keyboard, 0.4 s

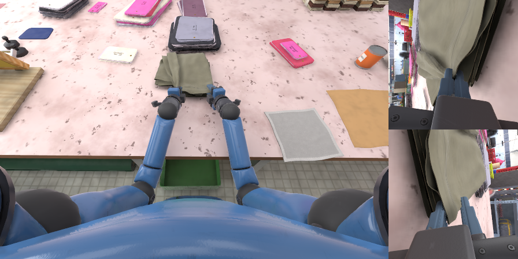R 79 592 569, -28 36 89, -1 -93 38, 26. L -76 595 570, 12 42 90, 2 91 -42, 5. Base. Head 0 60. Camera 651, 0 87 50, 100 0 0

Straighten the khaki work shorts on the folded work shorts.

R> d8 r9 s28 L> x5
